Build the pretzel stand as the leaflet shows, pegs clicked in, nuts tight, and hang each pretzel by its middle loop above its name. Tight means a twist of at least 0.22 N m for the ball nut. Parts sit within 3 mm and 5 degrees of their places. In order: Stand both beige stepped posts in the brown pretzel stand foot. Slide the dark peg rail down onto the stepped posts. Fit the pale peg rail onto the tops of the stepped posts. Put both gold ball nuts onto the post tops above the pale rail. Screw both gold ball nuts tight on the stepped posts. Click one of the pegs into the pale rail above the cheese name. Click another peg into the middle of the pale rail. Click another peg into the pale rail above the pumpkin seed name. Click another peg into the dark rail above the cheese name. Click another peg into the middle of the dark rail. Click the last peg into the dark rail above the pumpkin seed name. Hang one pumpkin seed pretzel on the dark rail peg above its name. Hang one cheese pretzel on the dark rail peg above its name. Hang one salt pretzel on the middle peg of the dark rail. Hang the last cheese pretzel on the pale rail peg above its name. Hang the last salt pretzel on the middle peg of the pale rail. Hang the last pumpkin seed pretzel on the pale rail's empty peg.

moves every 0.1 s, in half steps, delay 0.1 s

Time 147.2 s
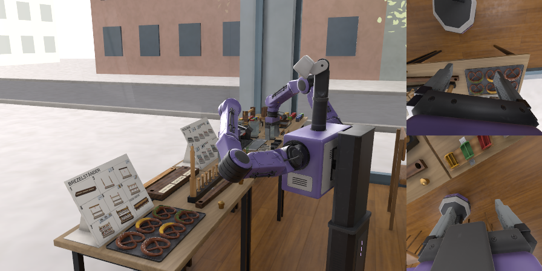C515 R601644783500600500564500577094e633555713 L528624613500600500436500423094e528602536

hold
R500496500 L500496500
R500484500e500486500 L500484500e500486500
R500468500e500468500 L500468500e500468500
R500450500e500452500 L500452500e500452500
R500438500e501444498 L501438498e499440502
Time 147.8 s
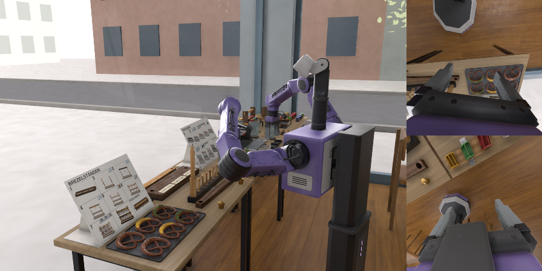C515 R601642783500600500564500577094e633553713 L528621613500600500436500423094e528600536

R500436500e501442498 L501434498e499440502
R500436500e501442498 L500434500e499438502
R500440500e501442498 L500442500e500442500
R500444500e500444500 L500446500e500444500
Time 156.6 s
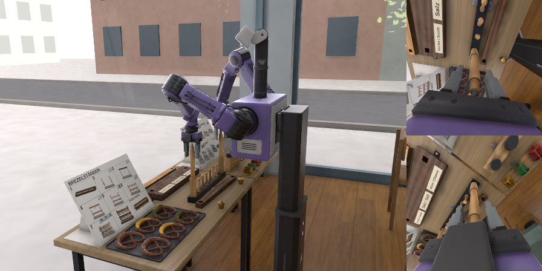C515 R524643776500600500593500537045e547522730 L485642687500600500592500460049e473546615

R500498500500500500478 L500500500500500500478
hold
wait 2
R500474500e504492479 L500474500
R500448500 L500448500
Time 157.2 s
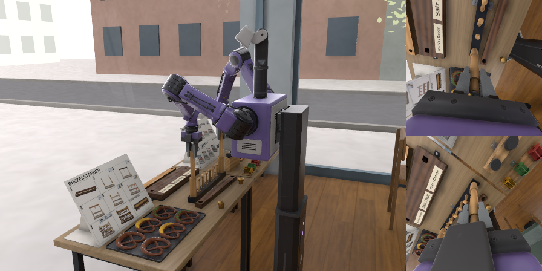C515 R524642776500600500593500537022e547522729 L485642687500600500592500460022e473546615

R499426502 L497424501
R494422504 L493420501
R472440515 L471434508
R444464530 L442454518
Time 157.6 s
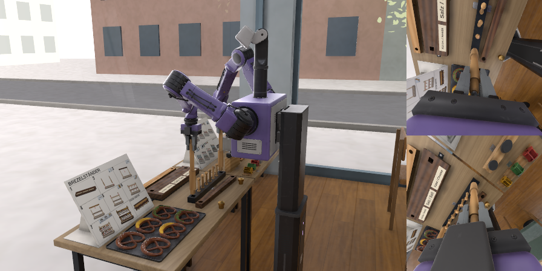C515 R523631777500600500593500537022e550519723 L484631687500600500592500460022e475542612

R410488546 L405478528
R381500554 L375494535e492520525
R363500550 L358502538
R356494542 L353502538
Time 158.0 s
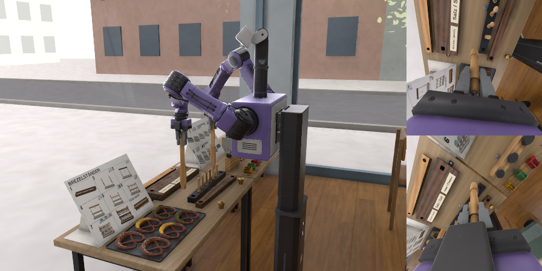C515 R509629784500600500593500537022e545522726 L469627692501600499592499460022e475543613

R355492535 L354504536
R354496532 L358504534
R361504531 L362508534
R372510527 L373512530
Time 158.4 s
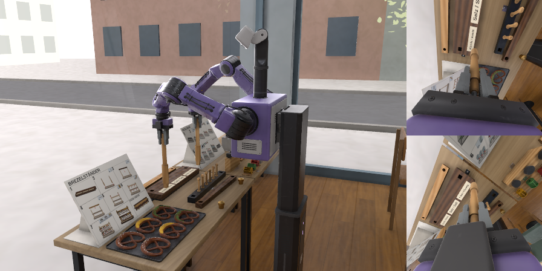C515 R485628790501600500593499537022e535532733 L445628698501600500592499460022e473550621

R402520522 L401520524
R435526514 L435526514
R468520506 L468520506
R488510501
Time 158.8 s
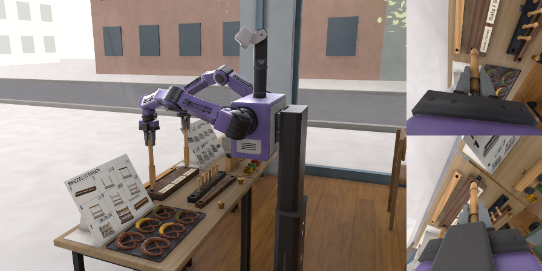C515 R469631794501600500593500537022e527544740 L429631702501600500592499460022e472560631

L499502502
L500500500
hold
L500500500
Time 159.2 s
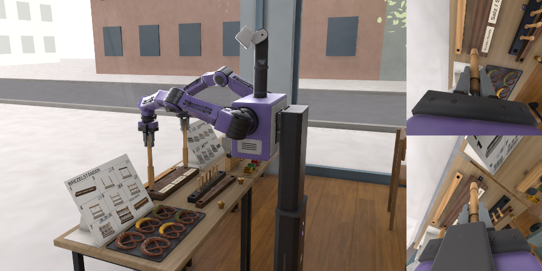C515 R469632794500600500593500537022e526546741 L428632702500600500592500460022e472562632

R500502500 L500502500
R501504498 L503506499
R501510498500502500500 L503510499
R501512498 L502512501
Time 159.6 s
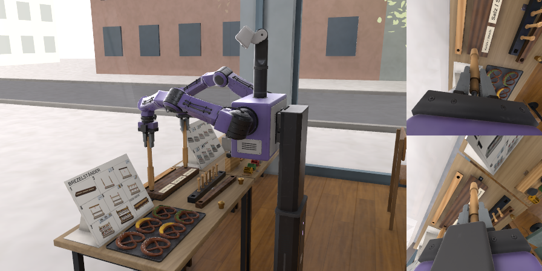C515 R468633794500600500593500537022e526547741 L428633702500600500592500460022e472562632

R501514498e492508494 L502514501
R501514498 L502514501
R501514498 L501514498
R501514498 L501512498
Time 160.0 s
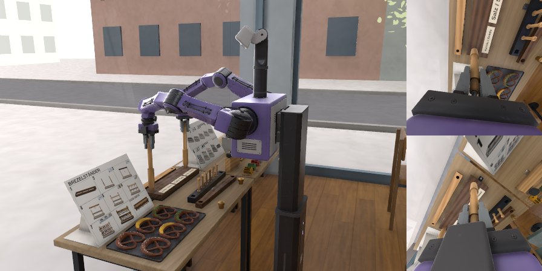C515 R468635794500600500593500536022e525548740 L429635702500600500592500460022e472563632

R500514500 L501512498
R500514500 L500514500
R500514500 L500514500
R500514500 L500514500
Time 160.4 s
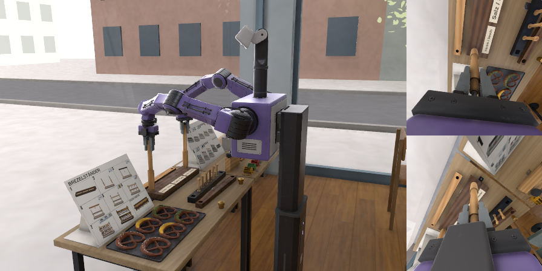C515 R468638794500600500593500536022e524549740 L428638702500600500592500460022e471564632

R501512498 L501512498
R501512498 L503512499
R503510499 L503512499
R503508499
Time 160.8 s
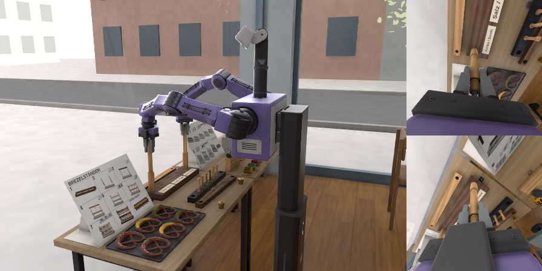C515 R468640794500600500593500536022e524550741 L429640702500600500592500460022e471565632

L500504500
R500500500
hold
hold
R500500500500500500524 L500500500502500501524
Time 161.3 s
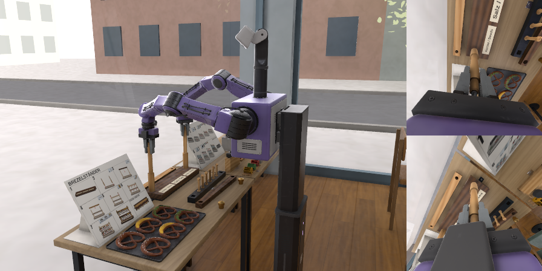C515 R468641794500600500593500536022e524551741 L429641702500600500592500460022e471566633

hold
hold
hold
hold
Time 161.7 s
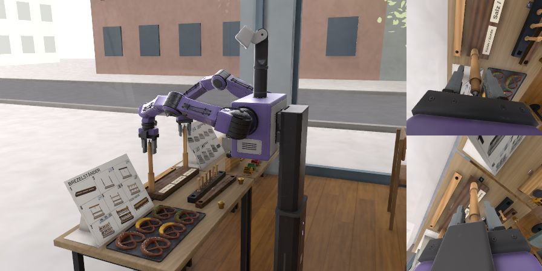C515 R468641794500600500593500536046e524551741 L428641702500600501592500460046e471566632

R500476500 L501488498
R500442500 L501472498
R501404498 L501450498
R503384499 L502430501
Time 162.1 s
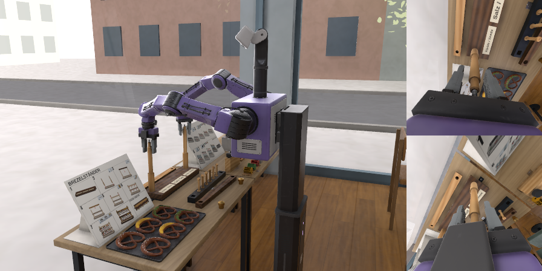C515 R468638794500600500593500536046e524549741 L428640702500600501592500460046e471565632

R506390492500492500500 L502416501
R512414481498480499500 L502412501
R524460461495460497500 L503418499500502500500
R537508440491440496500 L502426496500504500500
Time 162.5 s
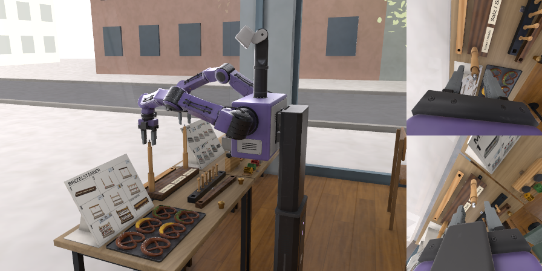C515 R469621793500600500592500540046e529541739 L429627702500600501592501460046e472559631

R550550422491426496500e519462467 L507440490504508500500
R560574412491416496512e517466466 L514454485508514502500
R567582406491412496500e516470468 L526472475514522503500e495458430
R573582404491412496500 L537488467518530505500
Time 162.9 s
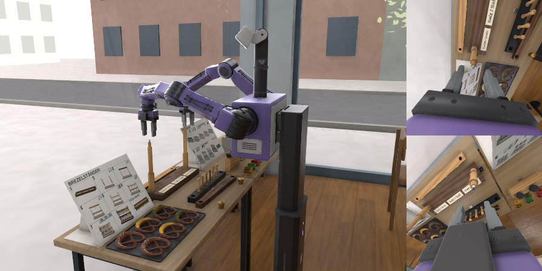C515 R476625782502600496571501570051e532535734 L430617701499600503590502456046e473554628

R573576404487412494500 L547500456524536505500
R570568405483414489500 L556504452526540506500
R566562405479414487500 L562502448529544505500
R563560406477414484500 L567498446530544506500
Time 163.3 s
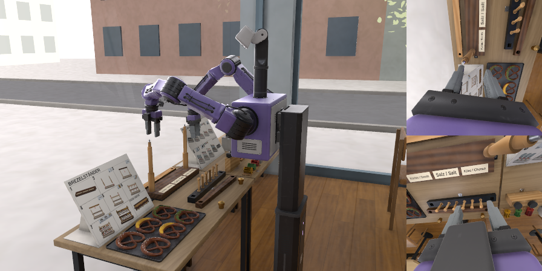C515 R488638766509599492529505596058e535531731 L436616695498599515580511441046e472548611

R566566408479416487500 L570500446530546506500
R575574408482416491500 L571500444529544508500
R585584411488422501500 L574502441529544508500
R592594414495428511500 L576502442529544508500
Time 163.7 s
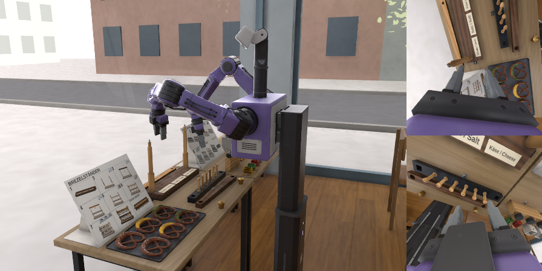C515 R499649751521597488482516597058e535531732 L447616686499595532562525426046e472549589

R597598419499436520500 L578504443531544509500
R600602425503440526500 L578504443529542508500
R599600429504446527500 L573504447528538507500
R597600432505450530500 L566504453524534505500
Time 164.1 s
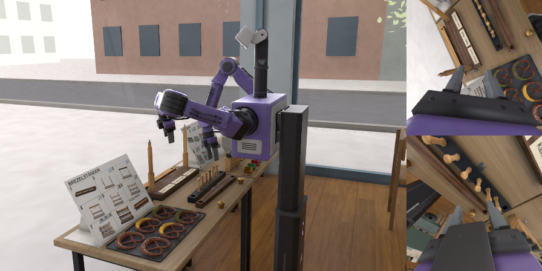C515 R514665737517598494445514582058e533533731 L460616677504588548541542419046e476557569

R583584441505460525500 L552504463520528505500
R566566453503470521500 L539502472514520503500
R541540471502482514500 L524502483508512502500
R521522486501490507500
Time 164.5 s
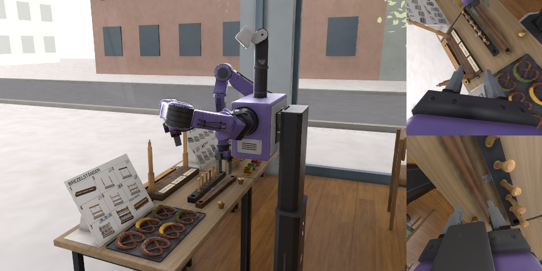C515 R529680727503600499425503566058e526541728 L469616670510581557526553419046e482565557

hold
L500500500500502500500
hold
hold
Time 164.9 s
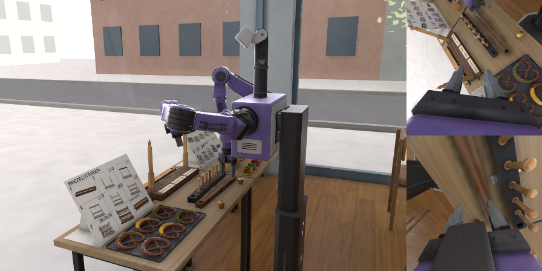C515 R531683726500600500422500562058e523544726 L471617669511581558523555420046e483566555

hold
B500500502
B500500514
B500500532
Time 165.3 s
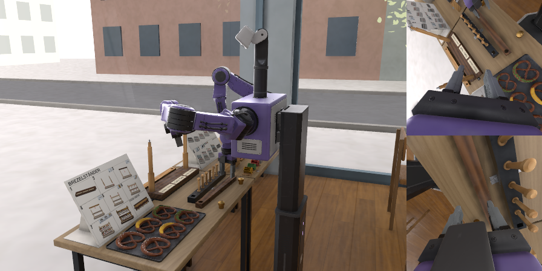C515 R531683726500600500422500562058e523544726 L470617669511581558523555420046e483566555

B500500550
L501500494 B500500557
B500500554
B500500541
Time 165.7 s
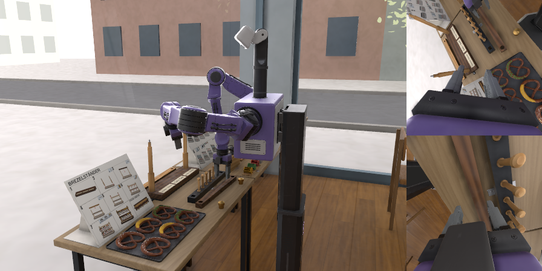C515 R522683720500600500415500553058e515544719 L469617656504581559533555423046e495566544

B500500522
hold
L499500506
hold
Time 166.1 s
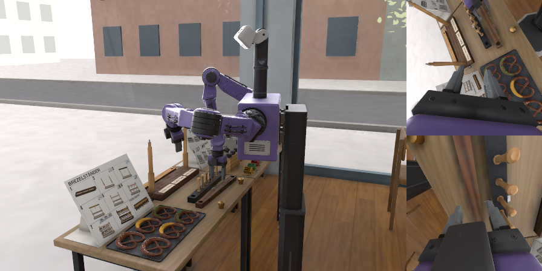C515 R517682715500600500411500546058e510544714 L470617647499580559539555426046e504566538

hold
hold
hold
hold
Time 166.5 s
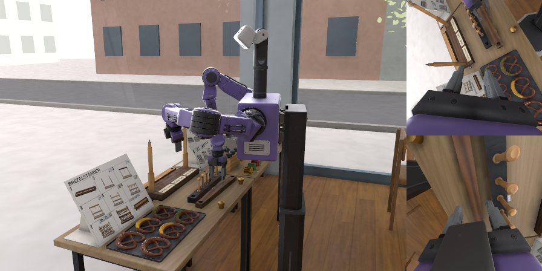C515 R517683715500600500411500546058e510544714 L469617647500581559538555426046e504566538

R498522490491500513500
R494540477485502526500
R490552462479502532500
R487546460480502530500
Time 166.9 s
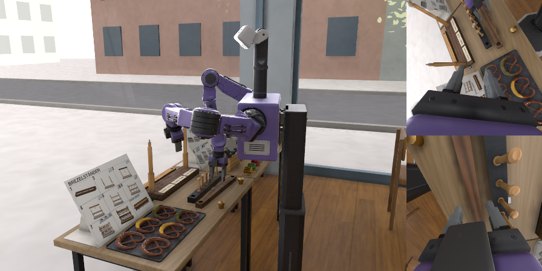C515 R517685714495600496411497546058e508547717 L469617647500581559538555426046e504566538

R492530476487502521500
R501512498498502508500
R511492523510500489500
R515478537518498473500
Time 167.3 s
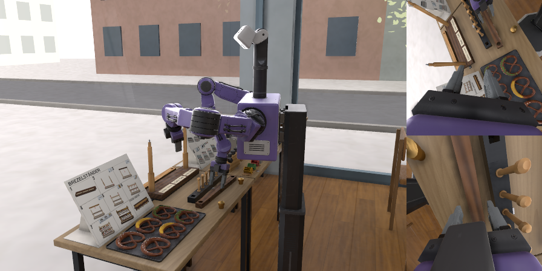C515 R516691709482598489413489548058e504557722 L469617648500581559538555426046e504566538

R512484535518498469500
R507500526516498472500
R504508515510500480500
hold
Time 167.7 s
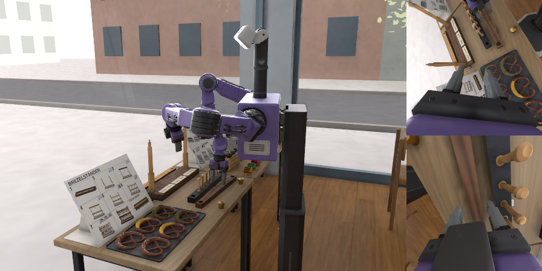C515 R518689715496600498411497546058e506552716 L469617647499581559538555426046e504566538

R501502503502500496500
hold
hold
hold
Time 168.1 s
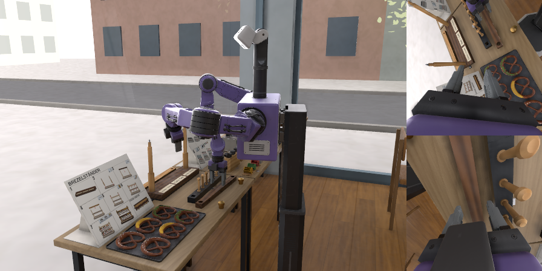C515 R518690716500600500411500546058e505552714 L469617648500581559538555426046e504566538

R500526500
R500550500
R500566500
R500562500
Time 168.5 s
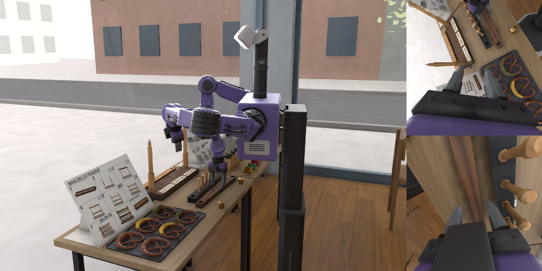C515 R518693715500600500411500546058e504555714 L469617647499581559538555426046e504566538

R500542500
hold
hold
hold
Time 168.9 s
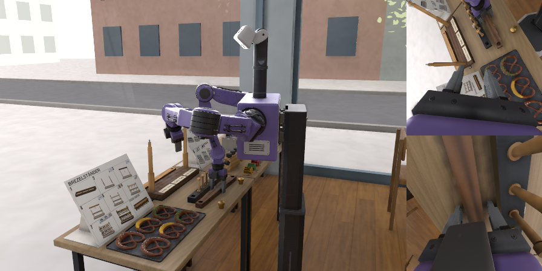C515 R518701715500600500411500546058e501564714 L469617648500581559538555426046e504566538

hold
R500500500500500500460
R500500500500500500460
R500500500500500500460
